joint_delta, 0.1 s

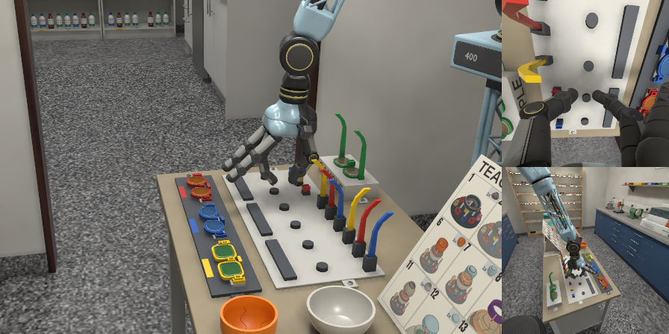R joints 1 47 -11 114 25 18 -17, 656 -112 60, 7 -2 -100, 96 -27 7, 25, tips 0 -25 176, 30 125 156, 0 23 178, -30 123 159. Torso joints 664. Base. Camera 1350 908 630, -47 -78 -41, -86 50 3

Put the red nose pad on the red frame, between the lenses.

R527477524565524453458501t500500499i500500500m500500500r500502498 B500500500
